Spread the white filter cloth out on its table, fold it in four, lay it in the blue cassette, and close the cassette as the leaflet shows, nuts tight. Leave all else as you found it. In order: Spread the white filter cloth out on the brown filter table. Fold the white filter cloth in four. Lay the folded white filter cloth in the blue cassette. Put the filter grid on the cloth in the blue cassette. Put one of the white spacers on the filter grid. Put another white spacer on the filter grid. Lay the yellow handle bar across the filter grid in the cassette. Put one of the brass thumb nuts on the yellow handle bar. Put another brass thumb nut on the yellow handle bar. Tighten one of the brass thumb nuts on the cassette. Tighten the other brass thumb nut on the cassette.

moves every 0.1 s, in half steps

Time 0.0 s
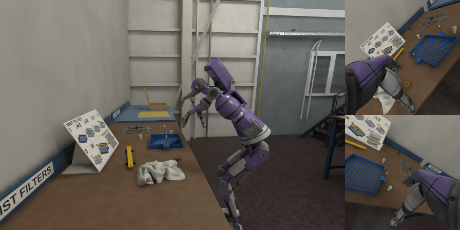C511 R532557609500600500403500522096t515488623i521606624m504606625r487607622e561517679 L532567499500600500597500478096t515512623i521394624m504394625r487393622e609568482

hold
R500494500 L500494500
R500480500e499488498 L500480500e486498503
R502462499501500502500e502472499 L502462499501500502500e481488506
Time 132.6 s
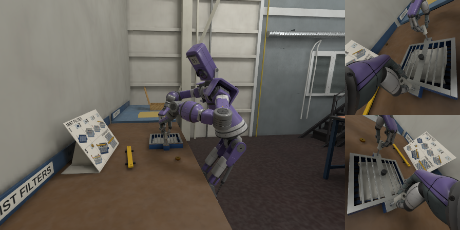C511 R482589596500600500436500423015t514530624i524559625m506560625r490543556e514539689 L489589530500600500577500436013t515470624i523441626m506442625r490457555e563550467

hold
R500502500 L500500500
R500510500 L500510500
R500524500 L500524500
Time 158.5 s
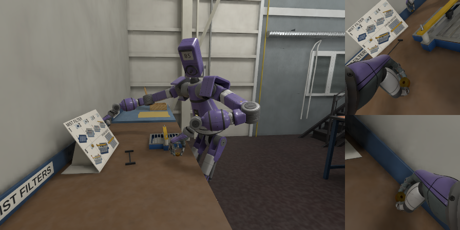C511 R354606609499600499406499465024t515526624i524565625m506564625r490543556e446544640 L507607490499600499599501483024t515476624i524436625m506437625r490457556e603543476

R504486503502500499500e513490457 L504480503e503490514
R505506502e507502467 L505498504501500497500e501502511
R504514500501500497500e503510485
L500500500
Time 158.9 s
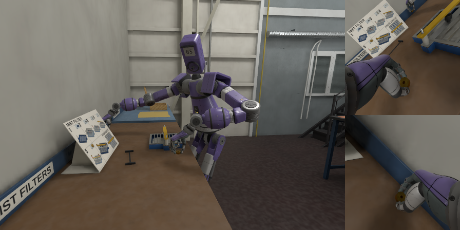C511 R355605609500600500406500465024t515526624i524565625m506564625r490543556e448544634 L507604491500600500599500483024t515476624i524436625m506437625r490457556e603542478

R496494502
hold
B499501498
B496505488
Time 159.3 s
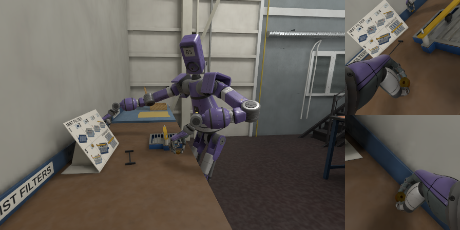C511 R355604609500600500406500465024t515526624i524565625m506564625r490543556e448544634 L507604491500600500599500483024t515476624i524436625m506437625r490457556e603542478

Lt501483495 B491511474
B485517458
Rt502517496 B480523444
B477528434
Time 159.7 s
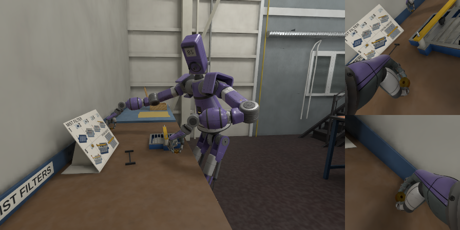C511 R365604629500600500403500475024t515526624i524565625m506564625r490543556e461544643 L504604494500600499596500472024t515475624i524436625m506437625r490457556e599542471

B475531428
B474533423
B475531425
B476530428
